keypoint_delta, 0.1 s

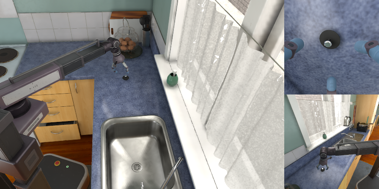R -107 1051 1398, 24 97 7, -71 13 69, 86, tips 0 -56 147, 42 24 147, -42 24 147. Camera 2045, 3 68 73, 100 -4 0

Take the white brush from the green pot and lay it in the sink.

R522496444498495509547491503t500508500i490494500m510494500
